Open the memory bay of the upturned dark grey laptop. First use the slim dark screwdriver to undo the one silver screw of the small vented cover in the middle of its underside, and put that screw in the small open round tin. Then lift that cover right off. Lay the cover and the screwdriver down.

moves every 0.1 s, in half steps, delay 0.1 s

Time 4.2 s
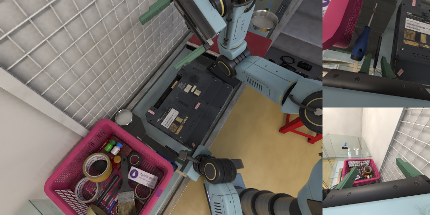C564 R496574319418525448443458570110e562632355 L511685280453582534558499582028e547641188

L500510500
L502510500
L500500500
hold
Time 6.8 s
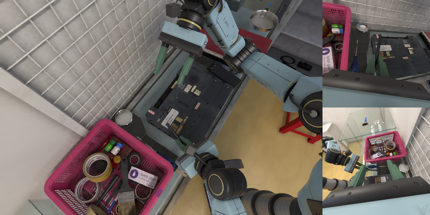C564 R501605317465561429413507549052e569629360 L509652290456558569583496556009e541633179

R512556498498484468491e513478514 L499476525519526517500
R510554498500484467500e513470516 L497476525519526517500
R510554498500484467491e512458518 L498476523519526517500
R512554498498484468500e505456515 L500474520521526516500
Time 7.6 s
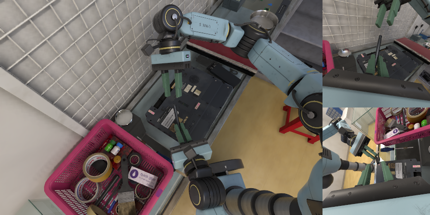C564 R506627316510564424417547529030e571616364 L509642299475528593597506524009e539628175

R502506502501498496500e498486502
hold
R500500500500500500500
R500502500500500500496
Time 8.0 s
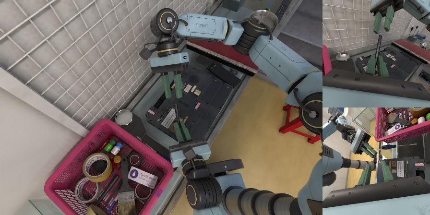C564 R506628316512564425418549529030e571614365 L509642300477525594597506522009e538627175

R503504493
R505508485
R505518475
R505530462500500500497
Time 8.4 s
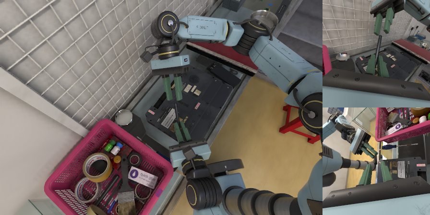C564 R507630313512565425418549529026e571616365 L509642300477525594597506522009e538627175

R508536456
R508540454
R507534460
R505526471
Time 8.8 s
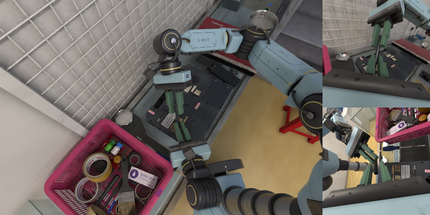C564 R509638304513565425418549529023e572620364 L509642300477525594597506522009e538627175

R503514481
hold
hold
R500500500500500500477
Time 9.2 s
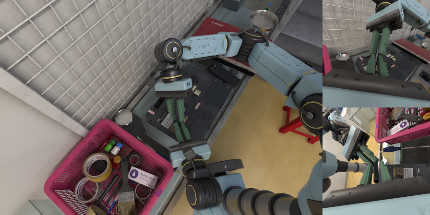C564 R509640302512565425418549529023e572622363 L509642300477525594597506522009e538627175

hold
hold
hold
hold
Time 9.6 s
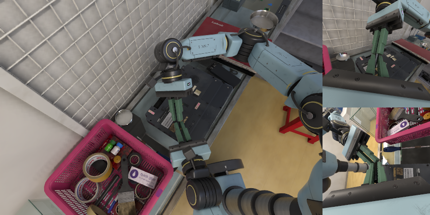C564 R509640302513565425418549528009e572622363 L509642300477525594597507522009e538627175

hold
L500500500500500500526
hold
hold
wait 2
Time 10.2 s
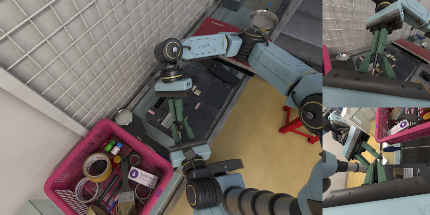C564 R509640302512565425418549529009e572622363 L509642300477525594597507522035e538627175

hold
L504494479
L511488459
R500500500 L513486449
R500500502 L514488453
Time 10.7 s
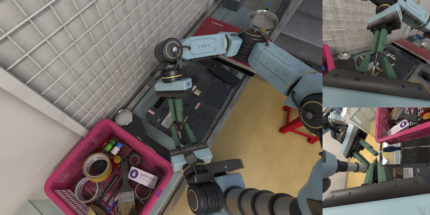C564 R509640302513565425418549529009e572622363 L510640294477525594597506522035e539628168

R501504514507506495500 L508490468
R501508526518514488500 L505498485
R502514542528518489500 L507514505498500498500
R502516555535518491500 L512532522497500496500
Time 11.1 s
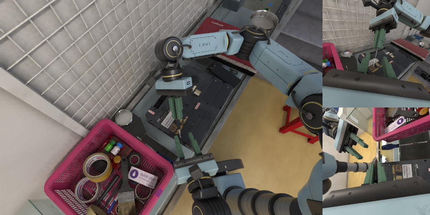C564 R509641306511570430423551538009e574616365 L512639288477525594597506522035e539629164

R502518563539518491500 L520552539495498495500e510532541
R502516563541518492500 L524568551495498493500
R504516562540520495500 L525572556495498493500
R504516562538522497500 L524570552493496493500
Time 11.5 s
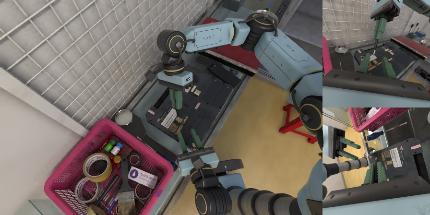C564 R510645319508587451432540561009e576611367 L516651297477530593597503523035e543638174

R504516562538522497500 L522558543493496493500
R502514563538522497500 L516542530
R502514563538522499500 L507522515
R501516561537522501500 L501508504500500498500
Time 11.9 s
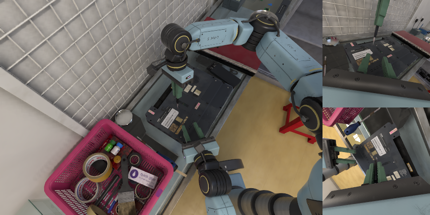C564 R510648332504597476445522581009e578612367 L520662305477534591597500525035e547644182

R502524557533524504500
R503532548529524503500
R501534526516524501500
R500530508506522501500
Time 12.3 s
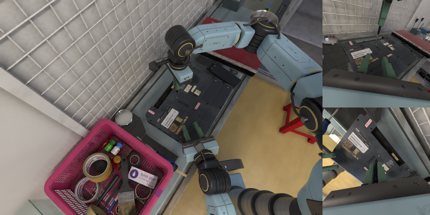C564 R511654343500600499460501592009e580616367 L520662305477534591597500525035e547643182

R500516500
R500506500500504500500
R500500500
hold
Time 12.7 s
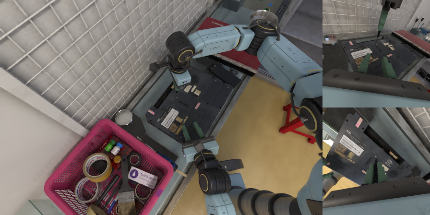C564 R511657344500600500467500595009e580617367 L520662305477534591597500525035e547643182

hold
hold
R500502500500544500500
R500504500500590500500
R502504500498608500500e502490502
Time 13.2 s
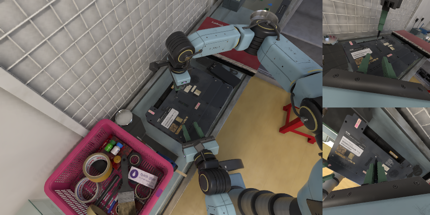C564 R511657344500600500489500599009e580618366 L520662305477534591597500525035e547643182

R502504498498608500500
R502504498500608500500 L502500500
R500504500500608500500
R500504500500608500500
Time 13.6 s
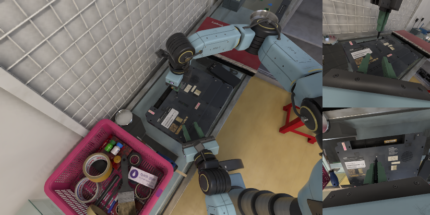C564 R511658343500600500563500577009e581617366 L521662305477534591597500525035e547643182

R502504500498610500500e502504500
R504504499498610500500
R502502500500608500500e503490504
R500500500500608500500
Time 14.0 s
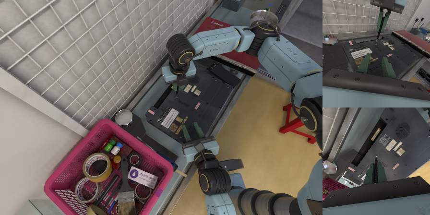C564 R511659343500600500600500508009e581618366 L521662305477534591597500525035e547643182

R500500500500602500500
R500500498498566500500
hold
R500500500
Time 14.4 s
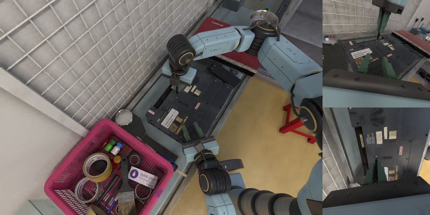C564 R511659343500600500587500451009e581618366 L521662305477534591597500525035e547643182

hold
hold
R502502500
R502506502
R502508502500490500500
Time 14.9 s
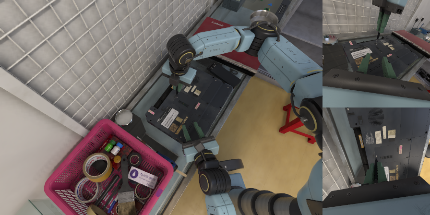C564 R512659343500600500587500451009e581619366 L521662305477534591597500525035e547643182

R500508500500474500500
R500506500502448500500
R500506500502422500500
R500506500500400500500
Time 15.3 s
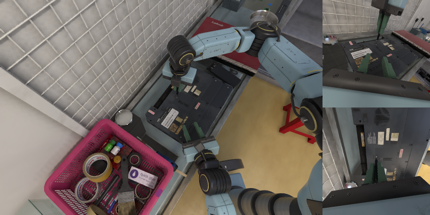C564 R512660343500600500597500477009e582618366 L521662305477534591597500525035e547643182

R498504500500386500500e503486504
R498504500500382500500
R500506500502382500500
R500506500502382500500
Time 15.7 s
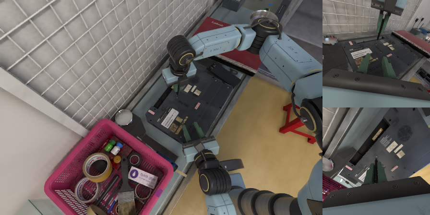C564 R512660343500600500584500555009e582616367 L521662305477534591597500525035e547643182

R498506500500380500500
R498506500500382500500
R498506500500382500500
R498506500500382500500
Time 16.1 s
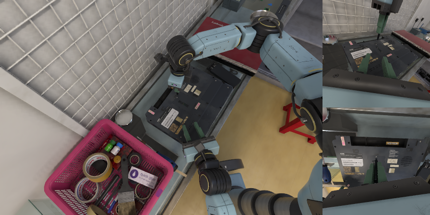C564 R512660343500600500512500599009e581614367 L521662305477534591597500525035e547643182

R500504500500380500500
R500504500500380502500
R500506500500382500500
R500506498500382500500e500490502
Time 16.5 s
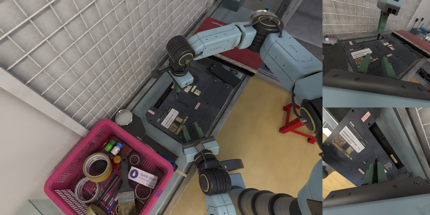C564 R512660343500600500432500574009e582614367 L521662305477534591597500525035e547643182

R500506498500380500500
R500506500500380500500
R500506500500382500500
R500506500500382500500
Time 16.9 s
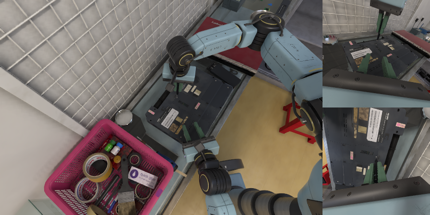C564 R512660343500600500400500496009e582612368 L521662305477534591597500525035e547643182

R500504500500382500500
R500504500500382500500
R500504500500380500500
R500498500500380500500
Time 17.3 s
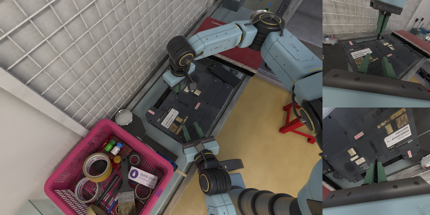C564 R512660343500600500438500421009e582613368 L521662305477534591597500525035e547643182

R500494500500390500500e502492502
R500494500500430500500
hold
R500498500500496500500 L500500500
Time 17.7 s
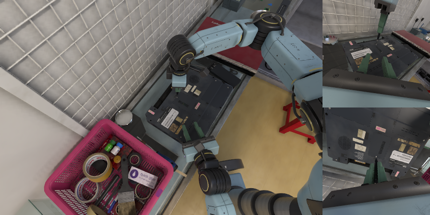C564 R512659343500600500497500400009e582611368 L521662305477534591597500525035e547643182

hold
R500500500500508500500
R500500500500548500500
R500500500500592500500
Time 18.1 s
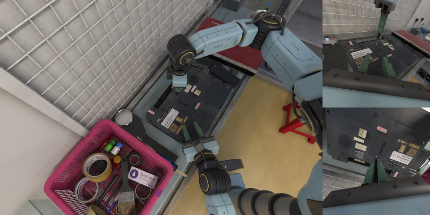C564 R512659343500600500492500400009e582612368 L521662305477534591597500525035e547643182

R500500500500614500500
R500500500498616500500
R500500500498616500500
R498500500500618500500
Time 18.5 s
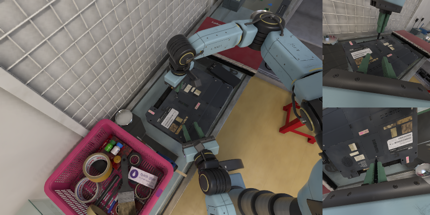C564 R512659343500600500422500438009e582613368 L521662305477534591597500525035e547643182

R498500500500618500500e498494500
R498500500500618500500
R500500500498618500500
R500500500498618500500
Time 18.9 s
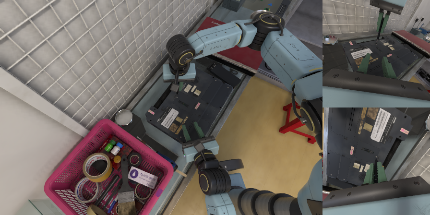C564 R511659343501600500402501520009e582612368 L521662305477534591597500525035e547643182

R500500500500618500500
R500500500500618500500
R500500500500616500500e500500500
R500500500500618500500
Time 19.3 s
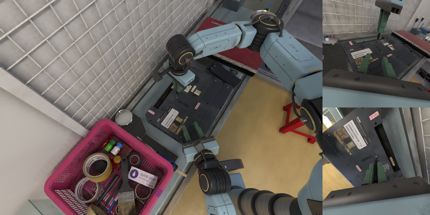C564 R511659343500600500452500588009e582614367 L521662305477534591597500525035e547643182

R500500500500618500500
R500500500500618500500
R500500500500618500500
R500500500500618500500e500502500
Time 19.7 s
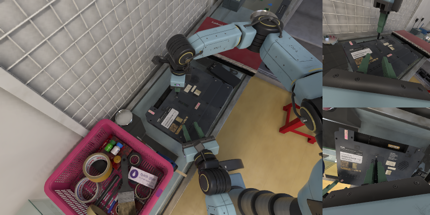C564 R511659343500600500535500594009e581615367 L521662305477534591597500525035e547643182

R500500500500618500500
R500500500500616500500
R500500500498618502500
R502500500498618502500e504508499
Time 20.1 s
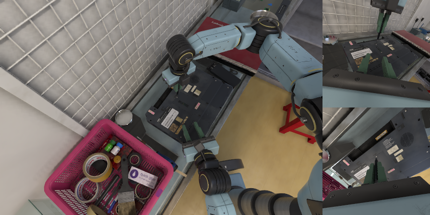C564 R511659343500600500594500534009e582616367 L521662305477534591597500525035e547643182

R502500500500618500500
R500502500500602498500
R500506500500522500500
R500508502500434500500
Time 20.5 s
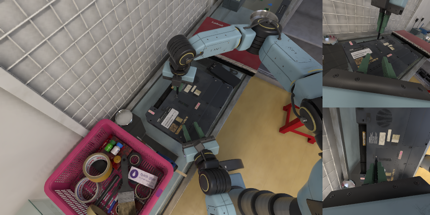C564 R512659343500600500592500461009e582617367 L520662305477534591597500525035e547643182

R500506500500390500500
R500506500502382500500
R498504500502380500500
R498504500500380500500
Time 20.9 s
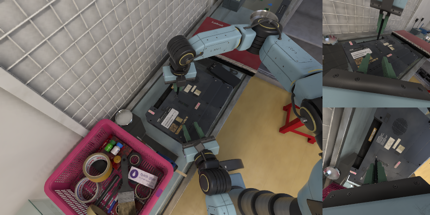C564 R512660343500600500593500536009e582616367 L521662305477534591597500525035e547643182

R498504500500382500500
R500504500500382500500
R498504500500380500500
R498504500500380500500e500490502
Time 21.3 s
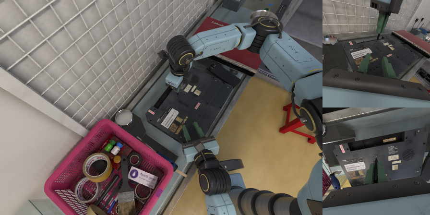C564 R512660343500600500533500594009e582615367 L521662305477534591597500525035e547643182

R500504500500382500500
R500506500500382500500
R500504500500382500500
R500504500500382500500
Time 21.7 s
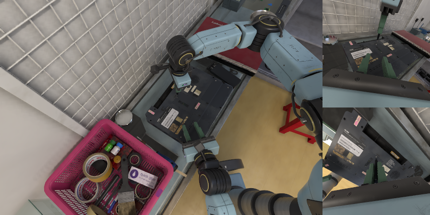C564 R511660343500600500449500586009e581613367 L521662305477534591597500525035e547643182

R500504500500382500500
R500504500500380500500
R500504500500382500500e502492502
R500504500500382500500
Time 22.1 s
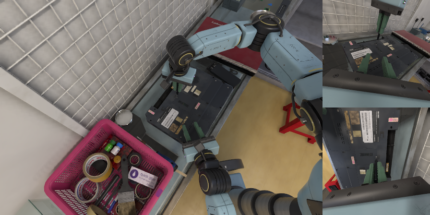C564 R512660343501600500401501517009e582612368 L521662305477534591597500525035e547643182

R500506500500382500500
R500506500500382500500
R500504500500382500500
R500504500500382500500
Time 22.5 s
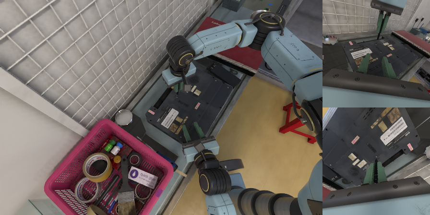C564 R512660343501600500423501436009e582612368 L521662305477534591597500525035e547643182

R500498500500380500500
R500494500500388500500
R500494500500430500500
hold
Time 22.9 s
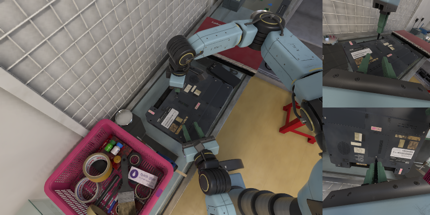C564 R512659343500600500493500400009e582612368 L521662305477534591597500525035e547643182

R500498500500496500500
hold
hold
R500500500500548500500e502496502
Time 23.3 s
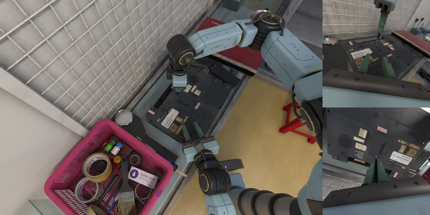C564 R512659343500600500498500400009e582612368 L521662305477534591597500525035e547643182

R500500500500596500500
R500500500500616500500
R500500500500618500500
R500500500498618500500
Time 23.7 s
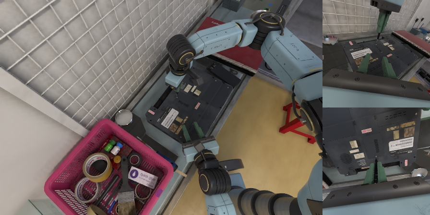C564 R512659343501600500429501430009e582612368 L521662305477534591597500525035e547643182

R500500500498618502500e502502500
R500500500500618500500
R500500500500618500500
R498500500500616500500
